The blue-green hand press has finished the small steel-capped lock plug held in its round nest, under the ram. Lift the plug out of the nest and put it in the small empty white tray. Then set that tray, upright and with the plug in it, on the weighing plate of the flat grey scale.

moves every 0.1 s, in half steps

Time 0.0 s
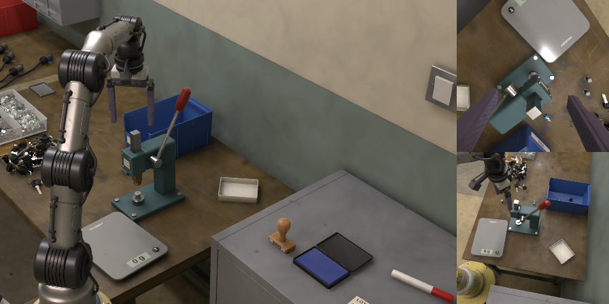C534 R449722615500600500400500509080e436652544

hold
R497506498501496498500
R490514493504490498500
R480530486507478493500
R472546481512464486500
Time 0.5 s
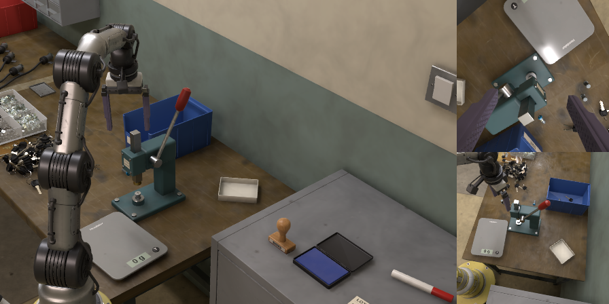C534 R446727613504600504400504496080e435650541

R464562475514450480500
R459574471514442476500
R459578474515436471500
R464574478513436470500
R470570484511438466500
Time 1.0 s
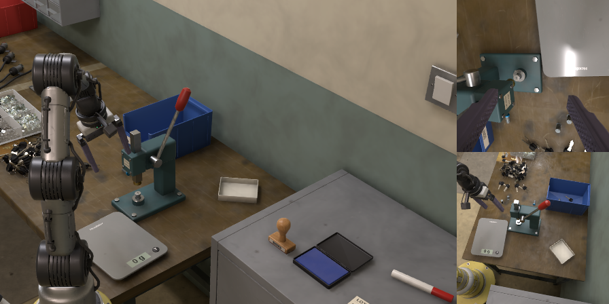C534 R436747606521595524422532446080e427647531

R475568490509438462500
R479564495504440459500
R484560499502442458500
R491556503502442455500
R496554509500444451500
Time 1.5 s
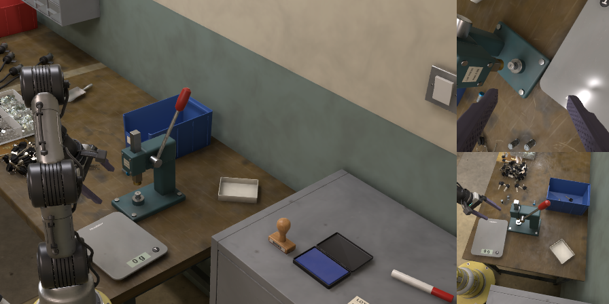C534 R431765606538581544480554418080e420655534

R501550516497446449500
R506546519495450448500
R513542524494452445500
R517538529491454443500
R520536534491458440500
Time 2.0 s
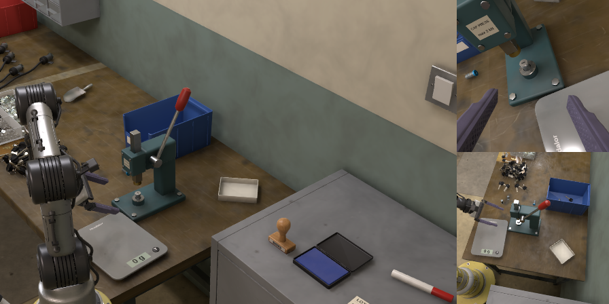C534 R434777612552561560545540420080e412670544

R527532538489462439500
R530526538488466443500
R530522538489472449500
R524516529492480458500
R516510519495488472500
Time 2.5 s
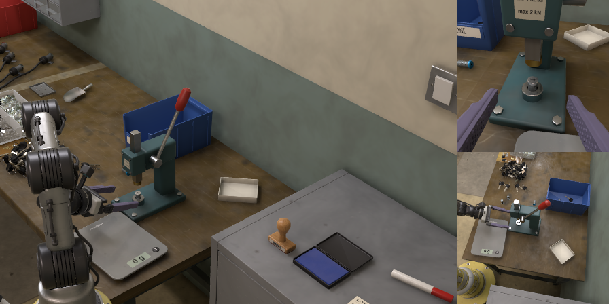C534 R442783621559541570575504434080e410687558

R509504511497494486500
hold
hold
R502500501500500500460
R507504507500500500460
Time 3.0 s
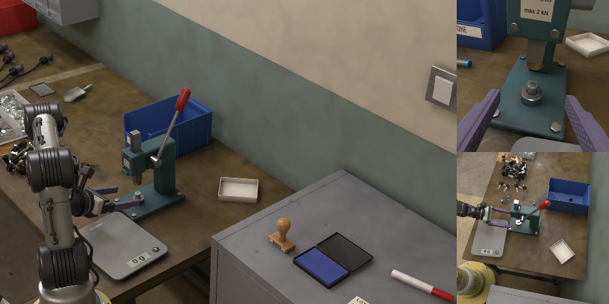C534 R443783622559539571577500436067e411689559

R513508516500500500462
R521514526
R526516533
R522514528
R516510519
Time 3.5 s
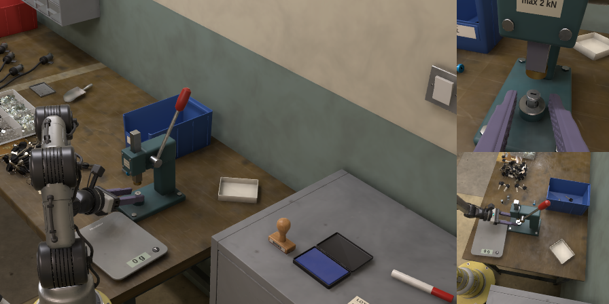C534 R448787629559539571576500436036e415693564

R513506514
R508504510
R504502505
hold
hold
R500500500500500500464
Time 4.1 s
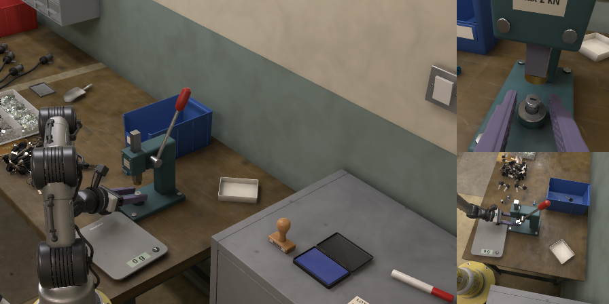C534 R450788631559539571577500436036e416694565

hold
hold
hold
hold
hold
R500494500
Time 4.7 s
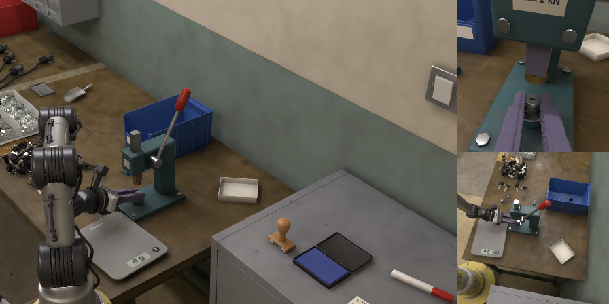C534 R450788631559539571577500436015e416694565

R500486500
R500482500
R500482500
R500486500
R500490500
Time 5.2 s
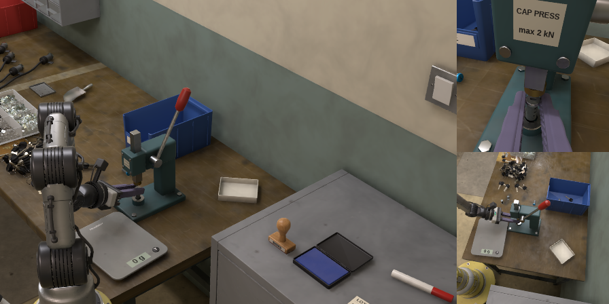C534 R450784631559539571577500436015e417691563

R498494489
R499494477
R508494464500502500500
R524492456
R554492454500502500500
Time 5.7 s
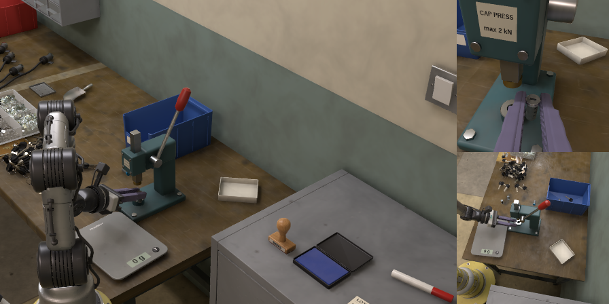C534 R453782622560539570576500435015e418687560

R579492460500502500500
R594494477500504500500
R599498501500504500500
R597502528500504500500
R591506548500504500500
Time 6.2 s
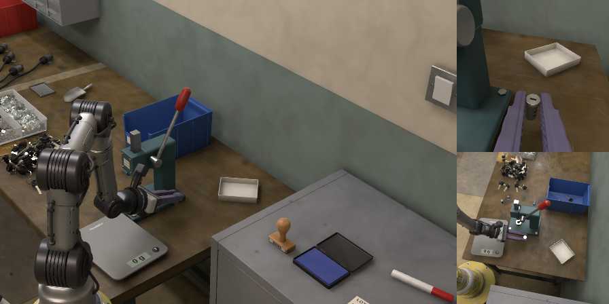C534 R479781623562539568574500433015e436686558

R584508561
R582508564500502500500
R581508566
R581508566500502500500
R581508566500504500500
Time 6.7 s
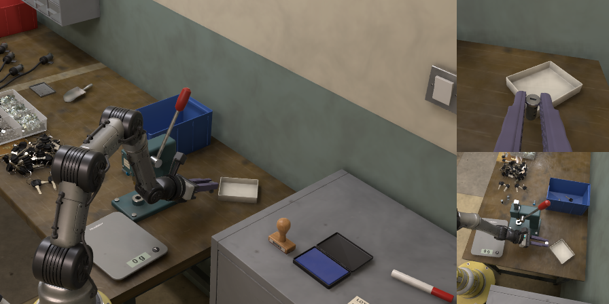C534 R502783640564539567572500431015e450694565

R579508565
R571508559500502500500
R560506551
R541504536500502500500
R526502523
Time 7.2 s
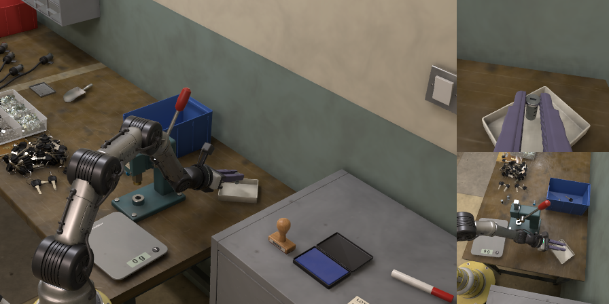C534 R519785653565539565571500429015e459703570

hold
R503500502
R500500500
hold
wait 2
R499508502
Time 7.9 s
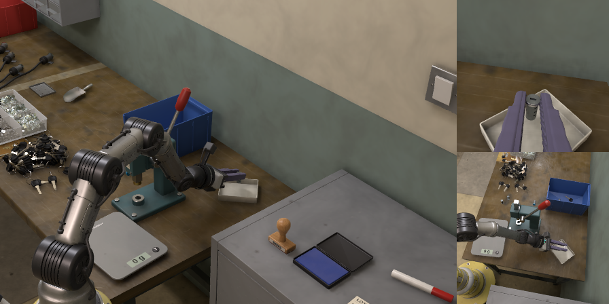C534 R519786654565539565571500429015e460704571

R499518502
R500524500
R500524500
R502518501
R500514500
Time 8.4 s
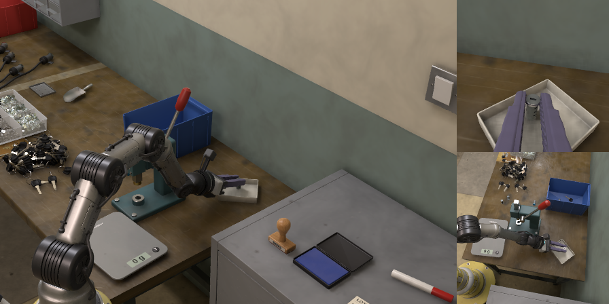C534 R519791654565539565571500429015e461709572

hold
R500502500500500500523
hold
hold
hold
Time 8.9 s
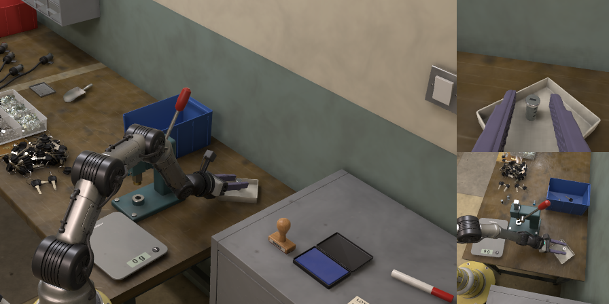C534 R519792654565539565571500429038e461710572

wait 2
R497490498499502502500
R495480494497504505500
R494472488493506510500
R493472483489510512500
R494480477487514515500
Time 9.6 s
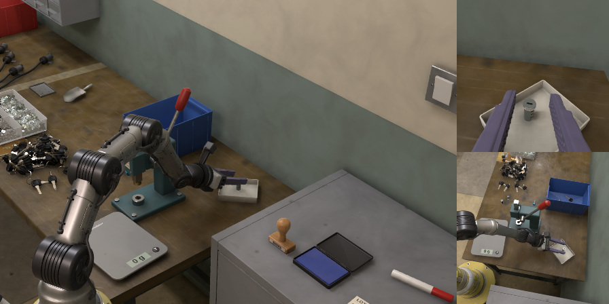C534 R518786652565546560567501426038e459701571

R497492469484516520500
R502502462482518522500
R503508463484520523493
R502512465484518523500
R501508471485514519500
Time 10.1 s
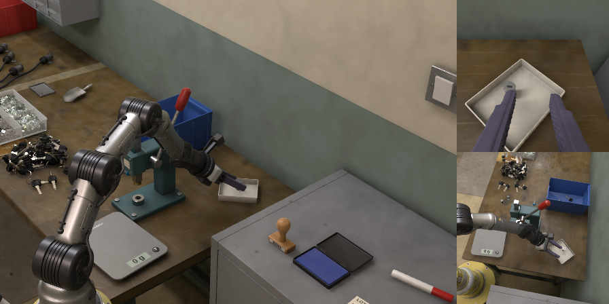C534 R518786643563565542555501416038e460691571

R499506480489510512500
R499504487494506508500
R500502493
hold
R500500500500502500500
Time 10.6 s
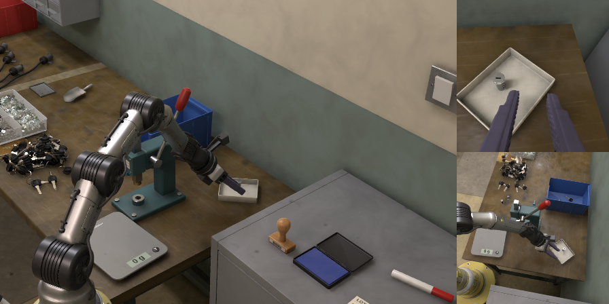C534 R518788639559573534550500413031e461689572

hold
hold
hold
R501512498
R501522498
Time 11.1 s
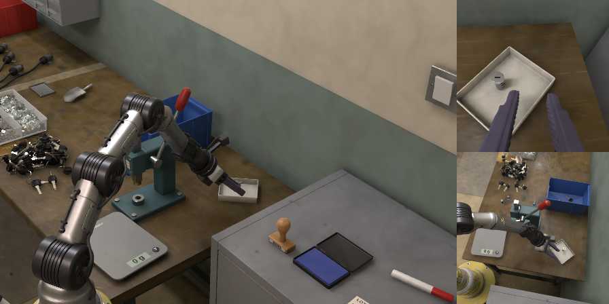C534 R518789639559573533549500413031e461690572

R503530499
R502532501
R500528500
R500518500
R500510500
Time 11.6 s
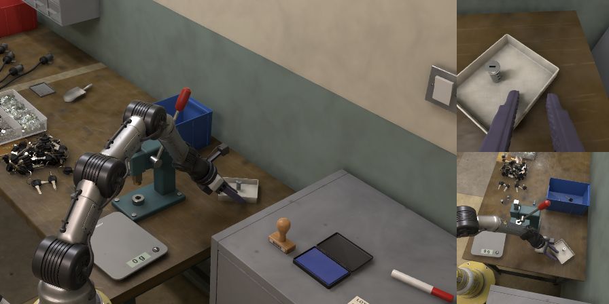C534 R518796639559573533549500413031e462695574

hold
hold
R500498500500500500497
hold
R500500500500500500497
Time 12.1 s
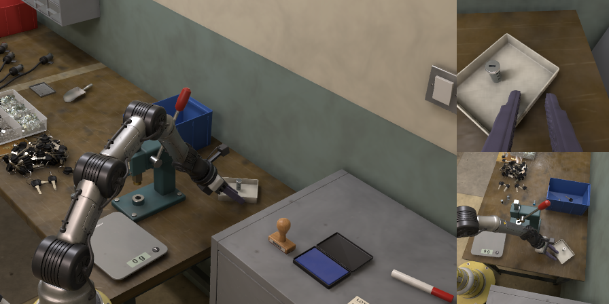C534 R518796639559573534549500413026e462696574

hold
R500500500500500500497
hold
R500500500500500500497
hold
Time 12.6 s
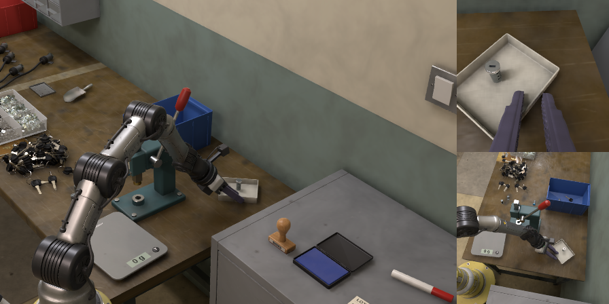C534 R518796639559573534549500413020e462696574

R500500500500500500497
hold
R500500500500500500497
hold
R500502500500500500497
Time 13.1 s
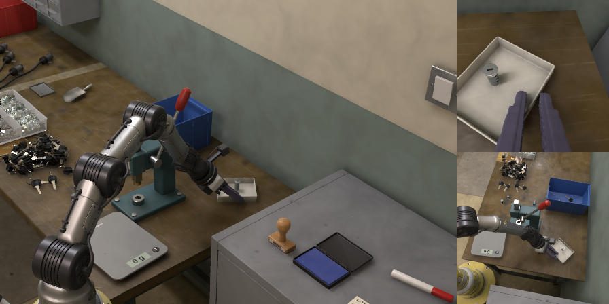C534 R518796639560573534549500413012e462696574

hold
R500502500500500500497
hold
R500498500500500500497
hold
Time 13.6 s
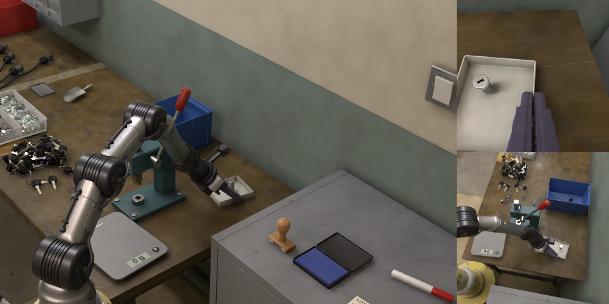C534 R518796639559573533549500413001e462696574

hold
hold
R500488500
R498476499
R492460494500498500500
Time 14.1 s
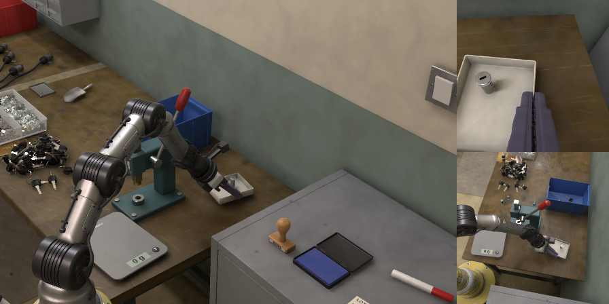C534 R518793639559573533549500413001e461694573

R480452486
R462460471500496500500
R441480455500494500500
R429494444500492500500
R423498439500492500500
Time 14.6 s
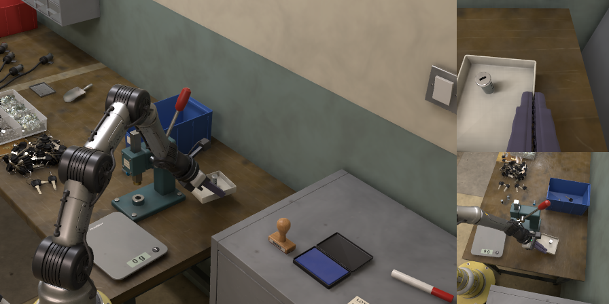C534 R504785628558573537554500416001e454681566

R420500437500492500500
R420500437499490502500
R420502437499490502500
R420502437500492500500
R418500436500492500500
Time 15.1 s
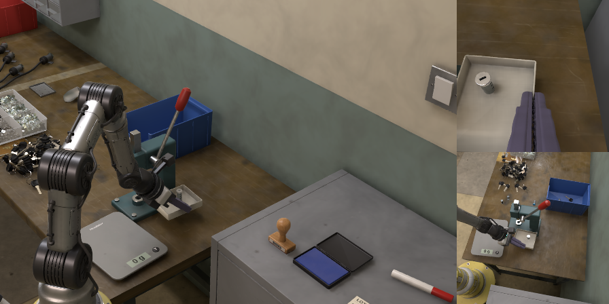C534 R481785610554573542561500421001e442674555

R420500437499492502500
R420500437499492502500
R420502437500490500500
R420504437500490500500e452488474
R421504438500492500500
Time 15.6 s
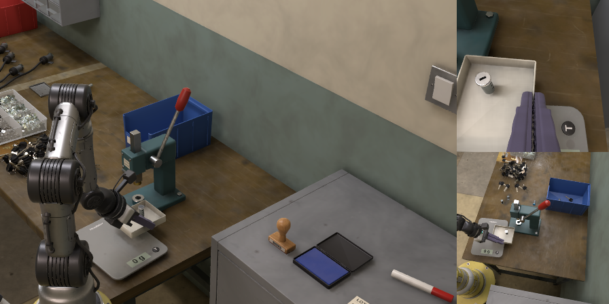C534 R459786593550573547568500426001e429670545

R428508445500494500500
R440512453499496502500
R460510467499496502500
R475506480
R487502491
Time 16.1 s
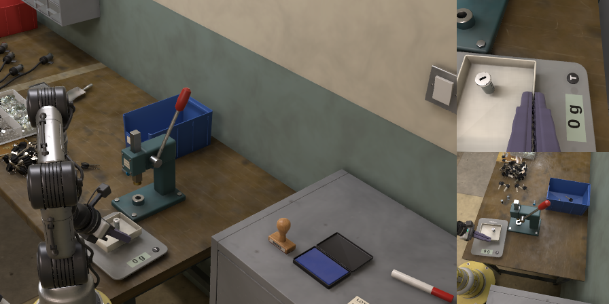C534 R447788583548573548570500429001e419670541

R497500498
hold
hold
R499508502
R498516503
R499516502
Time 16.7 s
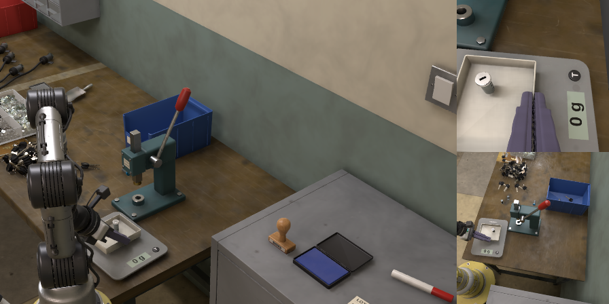C534 R446790583548573548570500429001e418672542

R500514500
hold
R500502500500500500524
hold
hold
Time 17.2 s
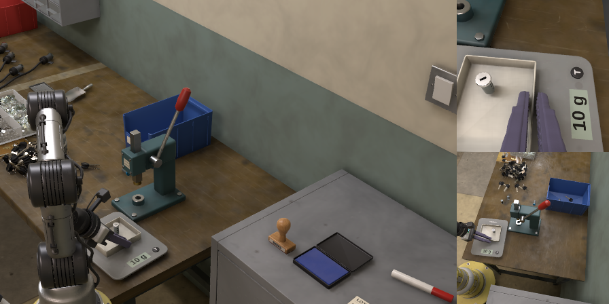C534 R446791583548573548570500429015e418673544

hold
hold
hold
R500492500
R500480500
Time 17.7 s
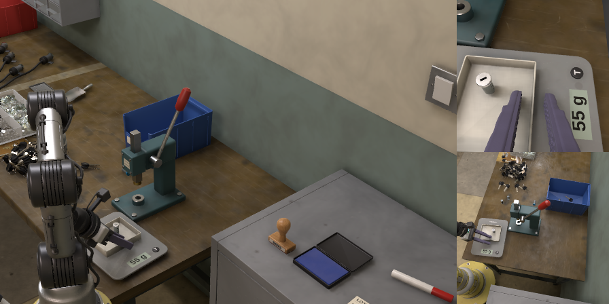C534 R446791583548573548570500429025e418673543

R498462499
R496448495
R488432489
R483424483500500500540
R482432480500500500540
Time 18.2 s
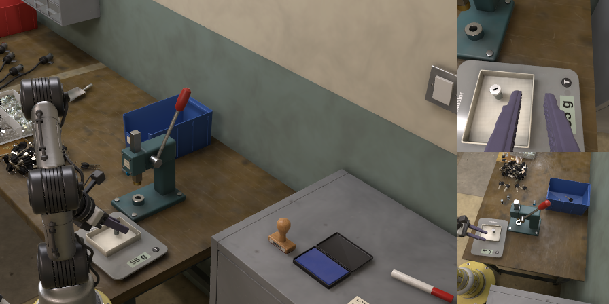C534 R444775581548573548570501429025e419659531

R484446481498500499540
R486462488498500499540
R492476494
R498490496
hold
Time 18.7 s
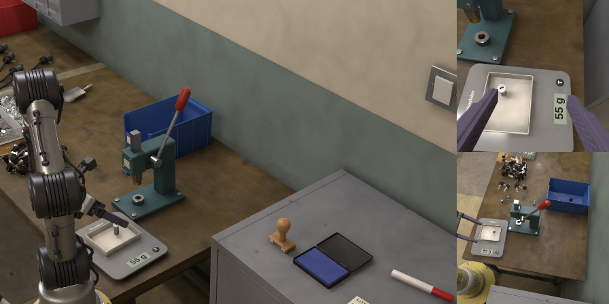C534 R441766578548573548570500429079e419652523

hold
hold
hold
hold
hold
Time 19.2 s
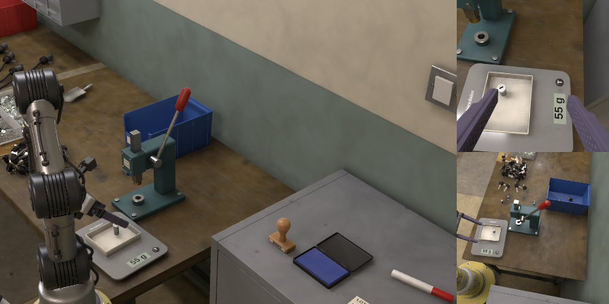C534 R441766578548573548570500429079e419652523

hold
hold
hold
hold
hold
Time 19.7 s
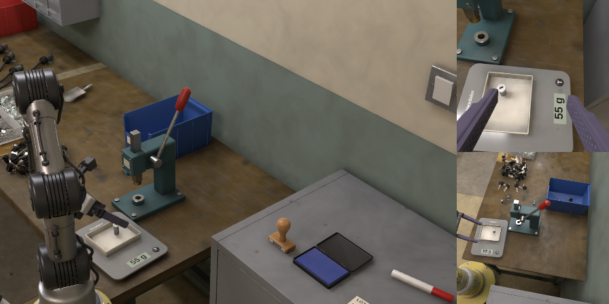C534 R441766578548573548570500429079e419652523

done
